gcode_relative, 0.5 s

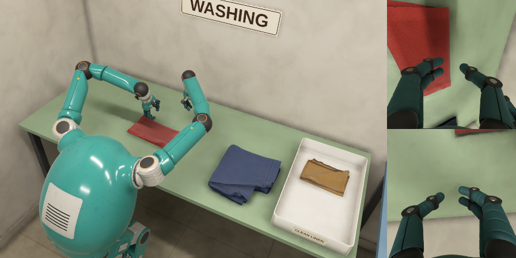R 670 -118 126, 20 -3 -98, 5 100 -2, 27, tips 0 -22 145, 12 21 146, -12 21 146. L 534 48 119, 43 0 -91, 90 -9 42, 30, tips 0 25 146, 12 -23 147, -12 -23 147. Base. Camera -667 -827 1297, 67 35 -66, 49 -87 3

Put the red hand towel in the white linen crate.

T1 G91 G1 X-46.6 Y17.8 Z-3.3 A0.5 B2.3 C1.0 S56.3
T1 M100 (thumb) 0.0 -10.9 0.0
T1 M100 (index) 0.0 11.4 0.0
T1 M100 (middle) 0.0 11.6 0.0
T2 G91 G1 X-7.4 Y37.6 Z-1.7 A4.5 B6.0 C-18.8 S56.0
T2 M100 (thumb) 0.0 9.9 0.0
T2 M100 (index) 0.0 -9.6 0.0
T2 M100 (middle) 0.0 -10.0 0.0
